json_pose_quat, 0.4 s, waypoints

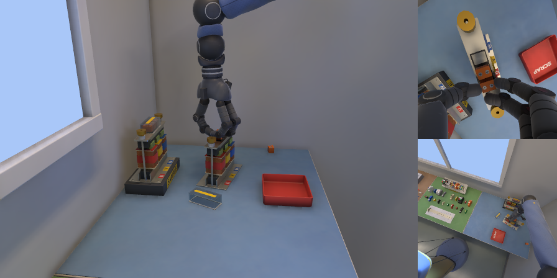R 745 -607 995, -5 2 -100, -87 49 6, 11, tips 0 -21 160, 15 20 162, -15 5 156. Base. Camera 562 317 1322, 20 -92 -34, -98 -21 -1
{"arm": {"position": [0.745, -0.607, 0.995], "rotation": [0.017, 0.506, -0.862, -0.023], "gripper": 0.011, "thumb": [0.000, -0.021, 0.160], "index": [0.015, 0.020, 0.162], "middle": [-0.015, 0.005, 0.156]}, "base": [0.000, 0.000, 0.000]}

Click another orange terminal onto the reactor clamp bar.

{"arm": {"position": [0.745, -0.607, 0.997], "rotation": [0.017, 0.502, -0.864, -0.022], "gripper": 0.014, "thumb": [0.000, -0.023, 0.160], "index": [0.015, 0.022, 0.162], "middle": [-0.015, 0.008, 0.156]}, "base": [0.000, 0.000, 0.001]}
